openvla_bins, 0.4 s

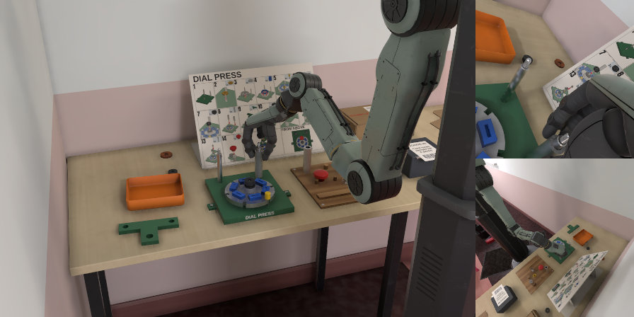R 65 -16 1539, -1 88 47, -81 -28 51, 20, tips 18 38 149, 31 77 150, 7 77 150, -14 51 68. Base. Camera 1588, -1 -88 -47

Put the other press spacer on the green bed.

128 126 127 128 128 128 55 129 126 128 128 127 128 128 128 128 129 125 134 128 128 128
